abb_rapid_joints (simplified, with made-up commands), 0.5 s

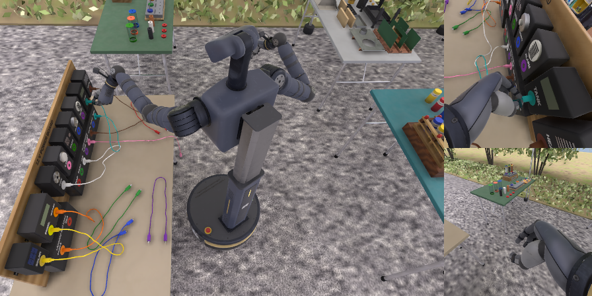R joints -19 51 46 128 74 -80 41, 405 -400 1117, 19 50 -85, 94 -34 0, 13, tips 15 27 124, 16 67 126, 6 43 74, -10 40 66, -22 39 60. L joints 50 5 1 51 -42 -95 164, 678 435 985, 61 52 -60, 79 -48 39, 0, tips 13 -41 123, 16 -56 125, 6 -45 63, -10 -42 56, -22 -41 51. Torso joints 782. Base. Camera -515 529 2057, 43 -37 -82, -59 -80 6
T_ROB_R: MoveAbsJ [-19.2,50.9,46.1,128.4,73.7,-79.9,41.2], v10, fine, tool0;
T_ROB_R: g_MoveTo 13.1;
T_ROB_R: Set_thumb [15.1,27.2,123.9];
T_ROB_R: Set_index [15.6,67.4,125.8];
T_ROB_R: Set_middle [6.1,43.2,74.4];
T_ROB_R: Set_ring [-10.1,40.0,66.5];
T_ROB_R: Set_little [-21.7,39.3,60.1];
T_ROB_L: MoveAbsJ [50.4,4.8,1.4,50.8,-42.3,-94.7,164.0], v10, fine, tool0;
T_ROB_L: g_MoveTo 0.0;
T_ROB_L: Set_thumb [13.2,-40.6,122.8];
T_ROB_L: Set_index [16.1,-55.8,124.9];
T_ROB_L: Set_middle [6.3,-45.3,62.6];
T_ROB_L: Set_ring [-10.3,-41.8,56.4];
T_ROB_L: Set_little [-21.7,-41.1,51.1];
Set_torso [782.2];
Set_base [0.0,0.0,0.0];

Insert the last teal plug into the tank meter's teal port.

T_ROB_R: MoveAbsJ [-19.3,50.9,46.3,128.3,73.8,-79.9,41.1], v10, fine, tool0;
T_ROB_R: g_MoveTo 13.0;
T_ROB_R: Set_thumb [15.2,27.1,123.9];
T_ROB_R: Set_index [15.6,67.1,125.0];
T_ROB_R: Set_middle [6.0,43.2,74.5];
T_ROB_R: Set_ring [-10.2,40.1,66.2];
T_ROB_R: Set_little [-21.4,39.3,60.1];
T_ROB_L: MoveAbsJ [48.5,4.3,1.0,54.3,-43.0,-95.4,163.5], v30, fine, tool0;
T_ROB_L: g_MoveTo 15.3;
T_ROB_L: Set_thumb [15.1,-24.4,124.3];
T_ROB_L: Set_index [14.9,-68.8,125.2];
T_ROB_L: Set_middle [6.4,-43.8,72.8];
T_ROB_L: Set_ring [-10.3,-40.6,63.8];
T_ROB_L: Set_little [-20.8,-38.9,58.6];
Set_base [0.2,0.0,0.0];
